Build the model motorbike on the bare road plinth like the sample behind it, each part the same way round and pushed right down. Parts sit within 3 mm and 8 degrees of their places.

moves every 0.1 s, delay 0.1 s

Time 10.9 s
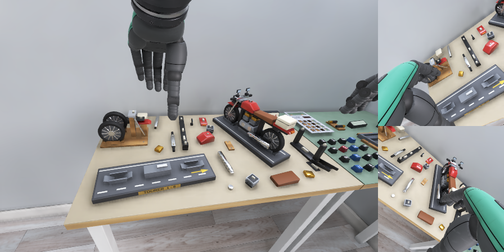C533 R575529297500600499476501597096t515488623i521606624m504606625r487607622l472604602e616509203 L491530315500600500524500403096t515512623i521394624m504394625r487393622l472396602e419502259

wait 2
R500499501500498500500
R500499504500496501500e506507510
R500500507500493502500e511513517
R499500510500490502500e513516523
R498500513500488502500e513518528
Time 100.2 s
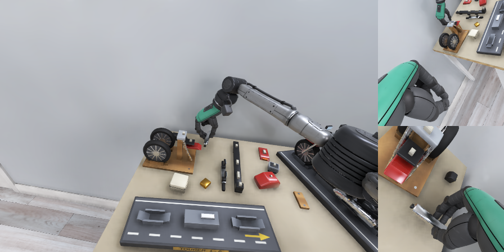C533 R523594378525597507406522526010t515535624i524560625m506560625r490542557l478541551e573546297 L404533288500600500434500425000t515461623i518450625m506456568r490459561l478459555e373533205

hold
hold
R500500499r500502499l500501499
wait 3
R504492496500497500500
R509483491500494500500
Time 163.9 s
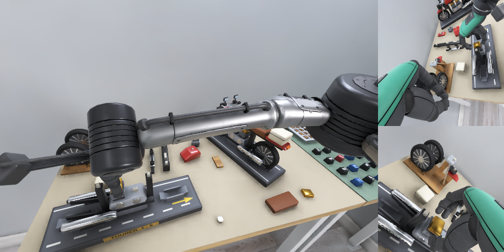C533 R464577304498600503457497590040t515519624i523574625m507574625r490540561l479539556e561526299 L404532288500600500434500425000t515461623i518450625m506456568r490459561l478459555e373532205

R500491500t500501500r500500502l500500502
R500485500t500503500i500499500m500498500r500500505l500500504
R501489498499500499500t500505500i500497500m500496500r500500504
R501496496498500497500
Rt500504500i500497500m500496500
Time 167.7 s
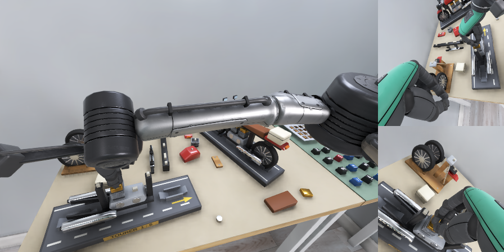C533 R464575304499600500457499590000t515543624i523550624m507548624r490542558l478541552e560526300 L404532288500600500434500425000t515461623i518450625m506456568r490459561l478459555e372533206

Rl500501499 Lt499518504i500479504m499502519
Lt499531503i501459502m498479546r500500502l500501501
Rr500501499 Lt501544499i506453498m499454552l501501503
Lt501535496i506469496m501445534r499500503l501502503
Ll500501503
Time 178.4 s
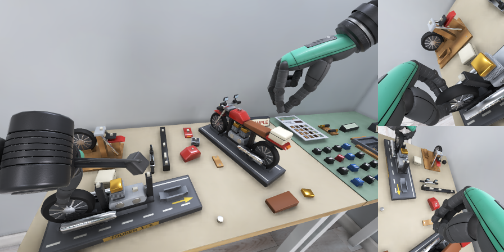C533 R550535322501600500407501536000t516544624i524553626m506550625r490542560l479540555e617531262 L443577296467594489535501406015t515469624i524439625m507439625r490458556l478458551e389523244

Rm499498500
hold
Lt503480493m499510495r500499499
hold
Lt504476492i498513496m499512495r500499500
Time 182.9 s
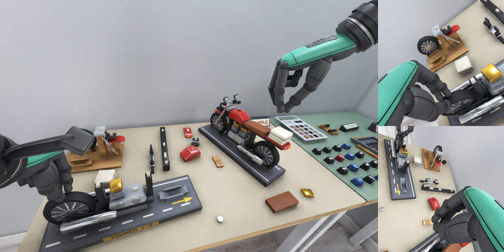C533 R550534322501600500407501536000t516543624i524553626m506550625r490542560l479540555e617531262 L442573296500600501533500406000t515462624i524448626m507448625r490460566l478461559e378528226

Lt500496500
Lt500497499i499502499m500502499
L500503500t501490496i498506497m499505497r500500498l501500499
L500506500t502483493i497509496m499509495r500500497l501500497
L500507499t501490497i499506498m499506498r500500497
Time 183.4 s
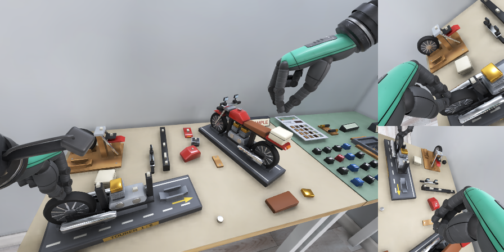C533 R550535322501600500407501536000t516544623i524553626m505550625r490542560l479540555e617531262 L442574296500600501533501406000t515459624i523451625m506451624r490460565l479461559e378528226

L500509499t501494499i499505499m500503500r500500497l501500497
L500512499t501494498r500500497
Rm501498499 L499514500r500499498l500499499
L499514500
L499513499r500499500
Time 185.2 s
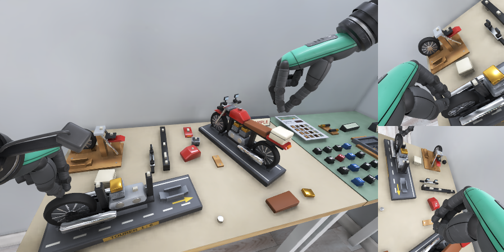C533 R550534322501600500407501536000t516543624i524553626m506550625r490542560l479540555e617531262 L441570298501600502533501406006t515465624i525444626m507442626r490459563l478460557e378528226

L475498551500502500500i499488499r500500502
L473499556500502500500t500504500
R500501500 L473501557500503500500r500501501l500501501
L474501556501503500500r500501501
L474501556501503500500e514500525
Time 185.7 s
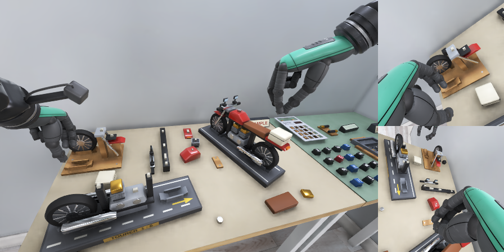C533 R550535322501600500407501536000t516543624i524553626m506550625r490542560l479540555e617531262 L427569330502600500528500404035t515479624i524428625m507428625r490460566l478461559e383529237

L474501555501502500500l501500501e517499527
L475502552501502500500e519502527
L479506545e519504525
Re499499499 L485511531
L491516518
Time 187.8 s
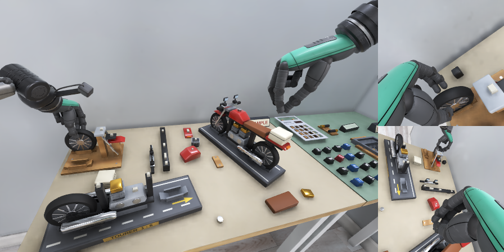C533 R550535322501600500407501536000t516543624i524553626m506550625r490542560l479540555e617531262 L415582357502600501525500403027t515474624i524432625m507432625r490460566l479461560e393534251

Lt500496500i500505500m500505500
Lt500496500i500505500m500505500
Lt500496500i500505500m500505500
Lt500496500i500505500m500505500
Lt500499500i499501500m500501500
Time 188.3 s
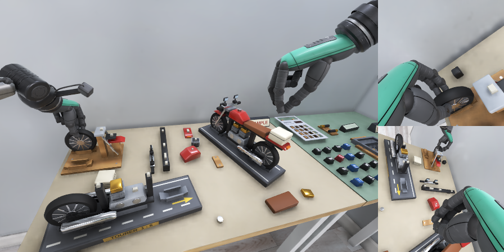C533 R550535322501600500407501536000t516543624i524553626m506550625r490542560l479540555e617531262 L415582357502600501525500403017t515471625i524439626m507438626r490460566l479461560e393534251

Lt500491497i499503498m499503498r500500499l500500499
Lt501482494i498507497m499506496r500500497l500500497
Lt502478492i499510496m499509495
Lt502480493r500500497l501500497
Lm500510496r500500497l501499498
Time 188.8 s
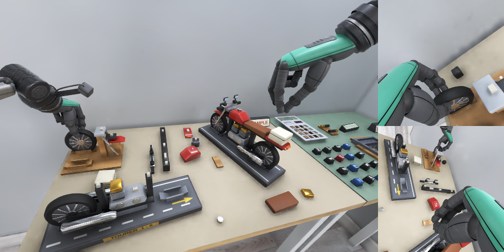C533 R550535322501600500407501536000t516543624i524553626m506550625r490542560l479540555e617530262 L415582357502600500525500403015t515468624i524439625m506438625r490460563l479461557e393534251

L500498500i498510497r500500497l501499498
L500493500r500500497l500500498
L500487500
L500482499r500499497l500500498
L500480499
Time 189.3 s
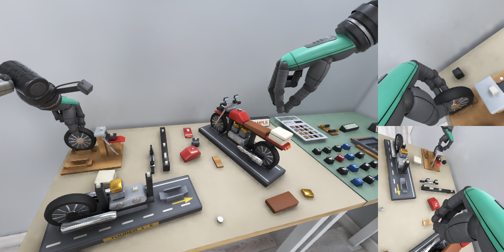C533 R550535322501600500407501536000t516543624i524553626m506550625r490542560l479540555e617530261 L415578357502600500524500403015t515468624i524439625m507439625r491460559l479460554e393533251

L500486500
Lr499499499l500499498
hold
hold
L500487499r500499499l500499499
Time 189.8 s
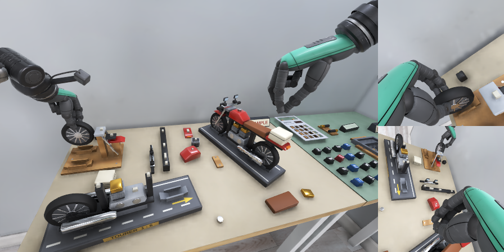C533 R550535322501600500407501536000t516543624i524553626m506550625r490542560l479540555e617530261 L415575357502600500525500403015t515468624i524439625m507439625r490459557l478459551e394532251

L501473499
L503458496e502482498
L507452490500498500500e501477495
L514455477500494500500
L523465465500491500500
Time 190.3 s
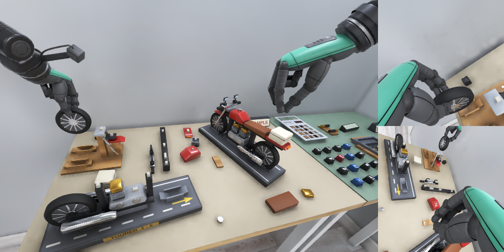C533 R550535322501600500407501536000t516543624i524553626m506550625r490542560l479540555e617530261 L418555352502600501528500404015t515468624i524439625m507439625r490458556l478458551e393523249

L528479457500489501500
L531491453500487501500
L532497452500486500500e493490488
L532497452500486500500e497488490
L532494451499486500500e501489496
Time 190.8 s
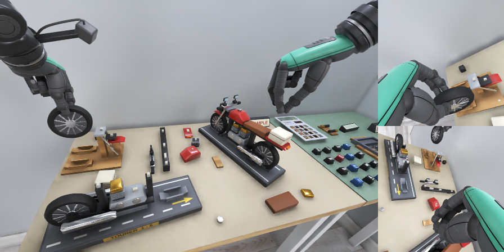C533 R550535322501600500407501536000t516543624i524553626m506550625r490542560l479540555e617531262 L432549330501600503548502412015t515468624i524439625m507439625r490458556l478458551e389517242

L531490452499487500500e505488500
L529488456499488501500e507486502
L526488461499490501500e509480500
L521489469499493500500e509478497
L515491478499496500500e507480495
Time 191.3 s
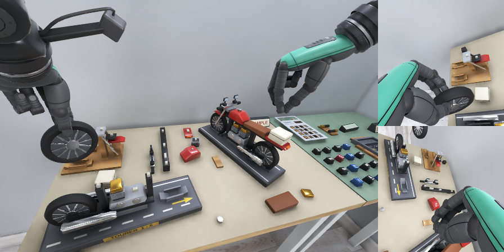C533 R550535322501600500407501536000t516543624i524553626m506550625r490542560l479540555e617531262 L447544307499600504565503424015t515468624i524439625m507439625r490458556l478458551e392509241

L508495488499498500500e505487497
L503498496
hold
hold
B500500499
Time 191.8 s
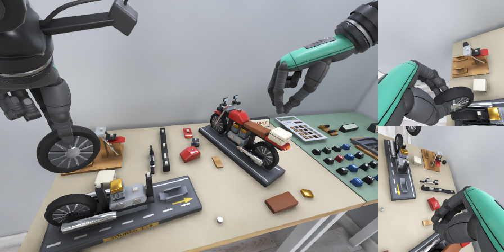C533 R550535322501600500407501536000t516543624i524553626m506550625r490542560l479540555e617531262 L450543302499600503567503426015t515468624i524439625m507439625r490458556l478458551e394506240

B500500491
B500500476
B500500460
B501500446
B501500437
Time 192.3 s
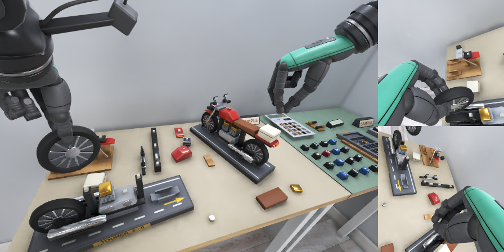C533 R550535322501600500407501536000t516543624i524553626m506550625r490542560l479540555e617531262 L450543302499600503567502426015t515468624i524439625m507439625r490458556l478458551e394506240

B501500432
B500500433
B500500438
B500500448
B500500462
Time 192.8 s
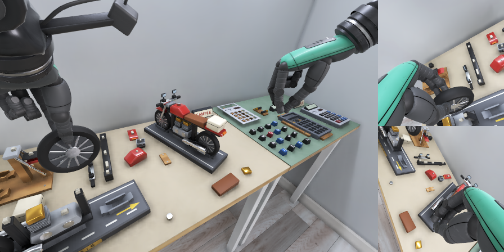C533 R550535322501600500407501536000t516543624i524553626m506550625r490542560l479540555e617531262 L450543302499600502567502426014t515468624i524439625m507439625r490458556l478458551e393506240

B500500478
hold
hold
hold
hold
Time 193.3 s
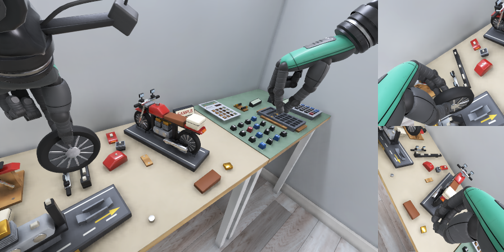C533 R550535322501600500407501536000t516543624i524553626m506550625r490542560l479540555e617531262 L450543302499600502567502426014t515468624i524439625m507439625r490458556l478458551e394506240

hold
L500510499
L500522499t503481494r500499500
L500536499
L499543500
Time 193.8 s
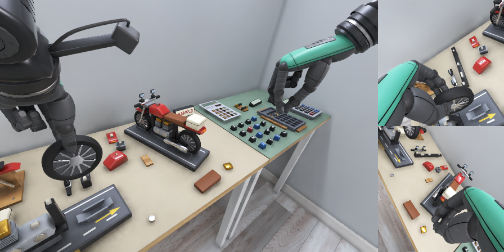C533 R550535322501600500407501536000t516543624i524553626m506550625r490542560l479540555e617531262 L450552302499600502567502426015t516469624i524439625m507439625r490457556l478458551e392509241

L500546499e497514505
L500542499500499500500
L500533499
L500525499
L500513499
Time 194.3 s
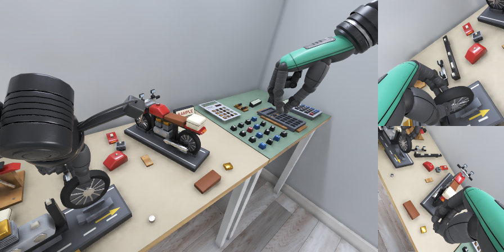C533 R550535322501600500407501536000t516543624i524553626m506550625r490542560l479540555e617531262 L450573302499600502568502427015t516469624i524439625m507439625r490457556l478458551e391517244

hold
hold
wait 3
L500498500
hold
hold
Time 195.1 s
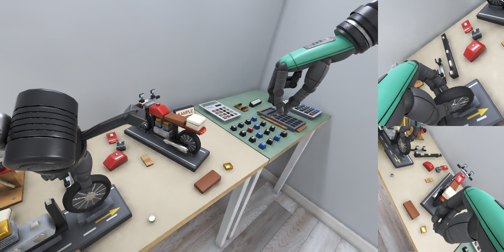C533 R550535322501600500407501536000t516543624i524553626m506550625r490542560l479540555e617531262 L450573302499600502568502427015t516469624i524439625m507439625r490457556l478458551e391517244

hold
L500500499
L500502499500501500500
L500504500
L500504500499501500500
L500504500
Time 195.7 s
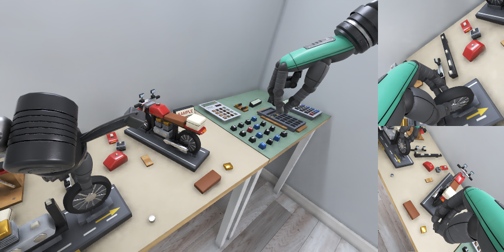C533 R550535322501600500407501536000t516543624i524553626m506550625r490542560l479540555e617531262 L450575302499600502567502426015t516469624i524439625m507439625r490457556l478458551e391518244

L500504499
L500503499
L500503500
L500503500
L500503499
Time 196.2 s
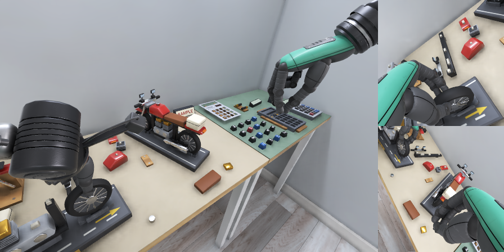C533 R550535322501600500407501536000t516543624i524553626m506550625r490542560l479540555e617531262 L450577302499600501567502426015t516469624i524439625m507439625r490457556l478458551e391519245

L500502499
hold
L500500500t501481493
hold
hold
L500502500t503472488i498515494m498514493l500500501
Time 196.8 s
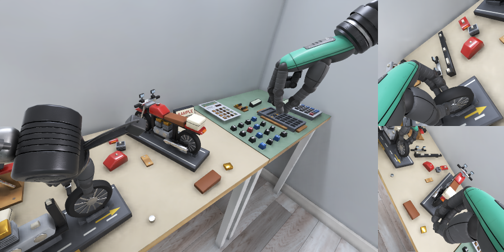C533 R550535322501600500407501536000t516543624i524553626m506550625r490542560l479540555e617531262 L450578302499600502567502426014t516468624i524439625m507439625r490457556l478458551e391519245

L500504499t503468485i497517493m498516492
L500507499t504467485i497518493m499517492
L500509499
L500509500
L499508500
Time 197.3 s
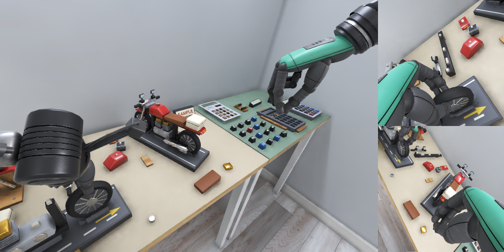C533 R550535323501600500407501536000t516543624i524553626m506550625r490542560l479540555e617531262 L450579303499600502567502426013t515468624i524440625m508439624r490457556l478458551e391520246

L499509499
L499510499
L500510499
hold
L500509499
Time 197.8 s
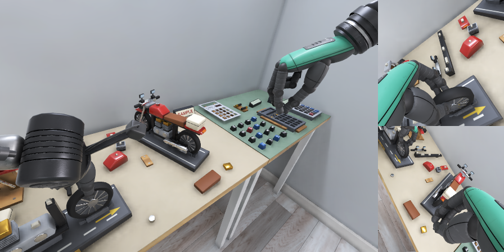C533 R550535323501600500407501536000t516543624i524553626m506550625r490542560l479540555e617531262 L450580303499600502567502426013t515468624i525440625m508439624r490457556l478458551e391521246

L499510499
hold
hold
L500508499
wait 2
L499504499
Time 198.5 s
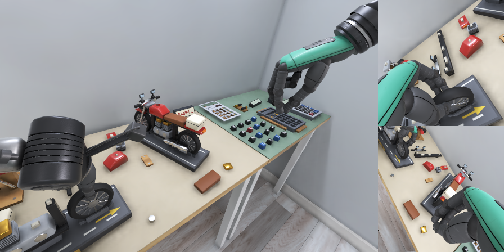C533 R550535323501600500407501536000t516543624i524553626m506550625r490542560l479540555e617531262 L450581303499600502567502426013t515468624i525440625m508439624r490457556l478458551e390521246

L499502500500500500500t503474490i497513496m498513495
L499501500t501491498i499505499m499505499
Lt500501500i500499500m500500499
Lt500501500m500499500
Lt500501499i500498499m500498499
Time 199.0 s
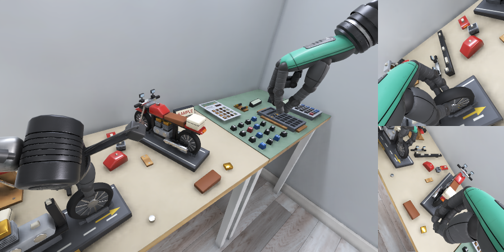C533 R550535322501600500407501536000t516543624i524553626m506550625r490542560l479540555e617531262 L449581302499600503567503426017t516470624i525438625m508438625r490457556l478458551e390521245

Lt500501500i500498500m500498500
Lt500504500i500495500m500495500r500501501l500501501
Lt500505500r500502504
Lt500503500i499497500m499497500r500501503l500501503
Li499498500r500501506l501502506
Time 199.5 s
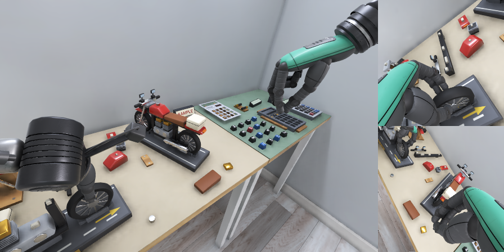C533 R550535322501600500407501536000t516543624i524553626m506550625r490542560l479540555e617531262 L449581302499600503567502426027t515475624i524433625m508432625r490459559l478459553e390521245

L500498500t500503500i499496500m499497500r500501505
L500488500t500508500i500491500m499491500r500501505l500500503
L500478502500502500500l500500502
L499477511499510501500r500500502
L498482522498518502500
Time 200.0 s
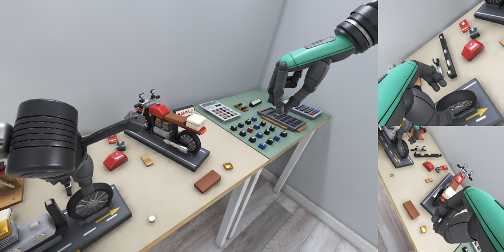C533 R550535322501600500407501536000t516543624i524553626m506550625r490542560l479540555e617531262 L449574304499600502562502422043t515482624i524424625m506424625r490460565l478461559e390519244

L496490530497523503500l501500501e498497497
L496496534498526504500
L497500534499528505500
L498501532499529505500
L498500530499529505500
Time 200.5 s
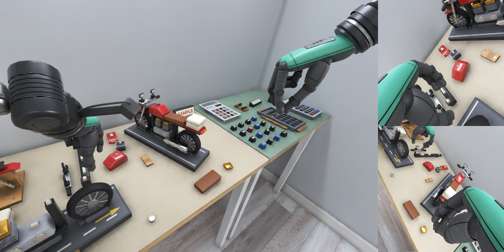C533 R550535322501600500407501536000t516543624i524553626m506550625r490542560l479540555e617531262 L448571323490599500513501401044t515483624i524423625m506423625r490460566l479461560e389520243

L498500529500529504500e500505502
L497501529501529504500e502504504
L497501529501529505500
L497501529502529505500
L497501528502529504500
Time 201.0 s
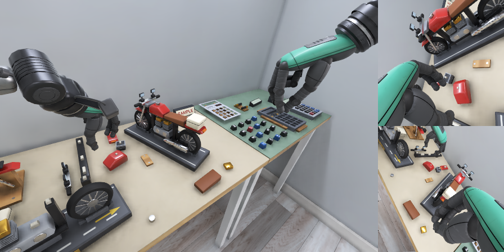C533 R550535322501600500407501536000t516543624i524553626m506550625r490542560l479540555e617530262 L446571339482598509460501408044t515483624i524423625m506423625r490460566l479461560e391523246

L497501528503529504500
L497501529504529504500
L497503530504529504500
L496507530504528504500
L496514529504527504500e520517520
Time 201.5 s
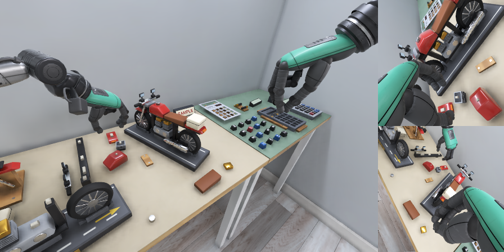C533 R550535322501600500407501536000t516543624i524553626m506550625r490542560l479540555e617530262 L444572354483596522422501437044t515483624i524423625m506423625r490460566l479461560e397531254

L496522527504526503500e523519520
L497530520504520502500
L497536512503513501500
L498532506502507501500
L499526502
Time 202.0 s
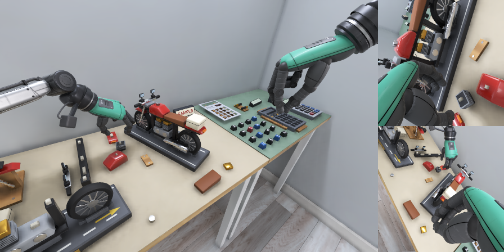C533 R550535322501600500407501536000t516543624i524553626m506550625r490542560l479540555e617531261 L443588364489594531407501465044t515483624i524423625m506423625r490460566l479461560e406542262

L500514500
hold
hold
hold
L500509500
L500518501501500500500
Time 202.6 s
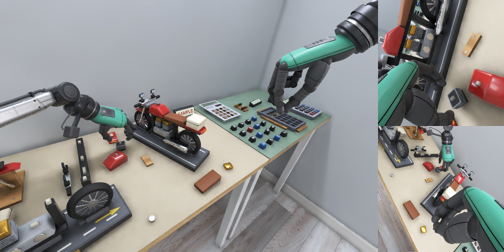C533 R550535322501600500407501536000t516543624i524553626m506550625r490542560l479540555e617531262 L443592364489594532406501465044t515483624i524423625m506423625r490460566l479461560e406544262

L501521500
L500516500
L500509500
hold
L500500499
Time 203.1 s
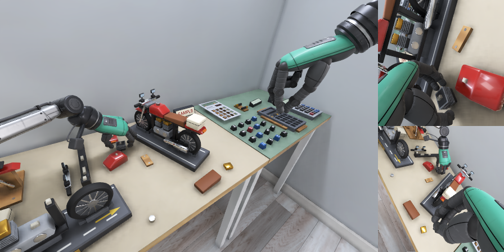C533 R550535322501600500407501536000t516543624i524553626m506550625r490542560l479540555e617531262 L443600364489594532406501465044t515483624i524423625m506423625r490460566l479461560e407548262

L500500499t500498500i500502500m500502500
Lt500495500i500505500m500504500
hold
Li500504500m500504500
Lt500497500i500504500m500504500
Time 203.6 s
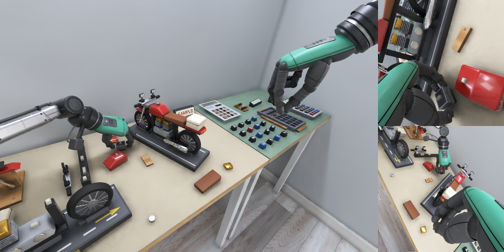C533 R550535322501600500407501536000t516543624i524553626m506550625r490542560l479540555e617531262 L443600364489594532406501465035t515479624i524428625m506427625r490460566l479461560e407548262

Li500504500m500504500
Lt500497500i500504500m500504500
Lt500497500i500504500m500504500
Li500504500m500504500
Lt499502500i500505500m500504500
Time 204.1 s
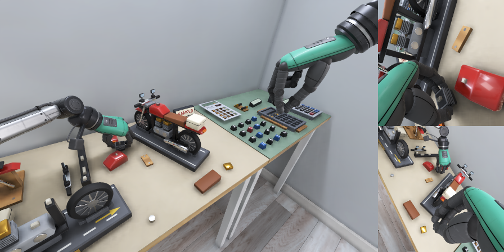C533 R550535322501600500407501536000t516543624i524553626m506550625r490542560l479540555e617531262 L443600364489594532406501465027t516476624i524434625m506433625r490460566l479461560e407548262

Lt500497500i499501500m500501500
Lt501488498i499503499m500502499r500500498l500500498
Lt502480495i499506498m500505498r500500497
Lt502480494i499509497m500508497l500500497
Lt501481495i499511497m500510497r500500497
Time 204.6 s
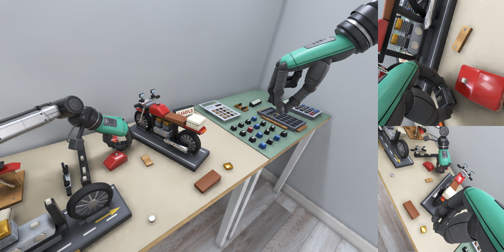C533 R550535322501600500407501536000t516543624i524553626m506550625r490542560l479540555e617531262 L443600364489594532406501465024t516473624i524434625m506434625r490460564l479461557e407548262

Lm500510496r500500497l501499498
L500499500l501499498
L500494500r500500497l500499498e499493500
L500487500
L500481500m499509497r500500497l500500498
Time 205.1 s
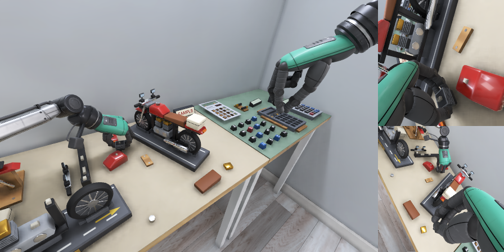C533 R550535322501600500407501536000t516543624i524553626m506550625r490542560l479540555e617531261 L443598364489594532406501465024t515474624i524435625m507435625r491460560l479459554e406546262

L500481499
L500488500r499499498l500499498
L500496500
hold
Lt502480494r500499499l500500499
L500497499
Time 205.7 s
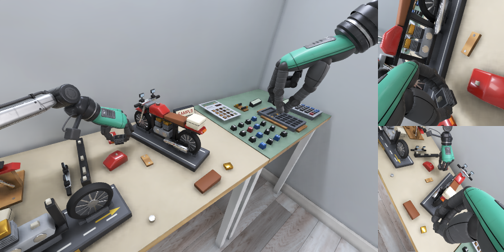C533 R550535322501600500407501536000t516543624i524553626m506550625r490542560l479540555e617531262 L443593364489594532406501465024t515474624i524435625m506435625r490459557l478458552e406544262

L500487499
L500475500r500498499
L500460500
L501449498500501500500e500476499
L500444491500506500500e498474498
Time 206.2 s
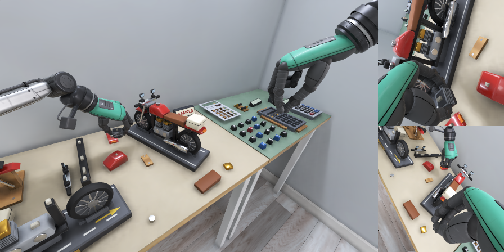C533 R550535322501600500407501536000t516543624i524553626m506550625r490542560l479540555e617531261 L443580364489594533406501465023t515474624i524435625m506435625r490457556l478459551e406537262

L497448481500511500500
L494461468499516500500
L492475457499519500500
L491488451500521499500
L491496449499522499500e473504474
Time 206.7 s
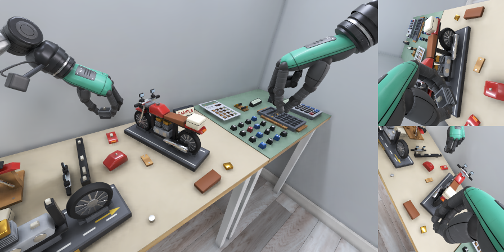C533 R550535322501600500407501536000t516543624i524553626m506550625r490542560l479540555e617531262 L441558346499594535400501494023t515474624i524435625m506435625r490457556l478459551e395532253

L492500449499523500500e477504475
L492501450499524500500e480505476
L492501450498524499500
L492501450498524499500
L492500450499523500500
